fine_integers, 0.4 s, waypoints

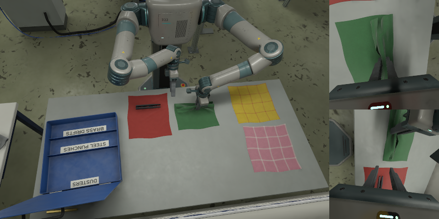R 429 -34 981, 42 0 -91, 91 -1 42, 41. L 502 124 896, 0 0 -100, -100 -4 0, 16. Base. Camera 1074 -201 2045, -45 9 -89, 12 99 4
42858,-3368,98075,19960,19707,4395,4107,50207,12402,89569,22627,-21752,-43,1601,0,0,0

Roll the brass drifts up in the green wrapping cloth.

42854,-3372,98080,19962,19707,4398,4107,50412,12415,89475,22620,-21746,-50,901,4,-10,-2
